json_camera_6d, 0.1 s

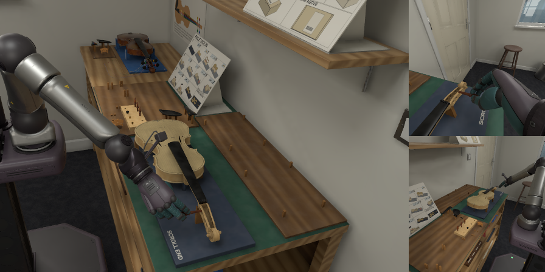R -56 201 945, 52 65 56, 39 40 -83, 0, tips 15 38 124, 23 53 126, 6 54 125, -10 43 56, -22 42 51. Base. Camera 775, 8 -85 -52
{"arm": {"position": [-0.056, 0.201, 0.945], "rotation": [0.758, -0.651, 0.040, 0.388, 0.400, -0.831], "gripper": 0.000, "thumb": [0.015, 0.038, 0.124], "index": [0.023, 0.053, 0.126], "middle": [0.006, 0.054, 0.125], "ring": [-0.010, 0.043, 0.056], "little": [-0.022, 0.042, 0.051]}, "base": [0.000, 0.000, 0.000]}

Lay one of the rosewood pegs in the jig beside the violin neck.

{"arm": {"position": [-0.050, 0.246, 0.943], "rotation": [0.758, -0.651, -0.042, 0.333, 0.441, -0.833], "gripper": 0.000, "thumb": [0.016, 0.052, 0.120], "index": [0.022, 0.045, 0.123], "middle": [0.005, 0.048, 0.122], "ring": [-0.010, 0.043, 0.056], "little": [-0.021, 0.041, 0.052]}, "base": [0.000, 0.000, 0.000]}
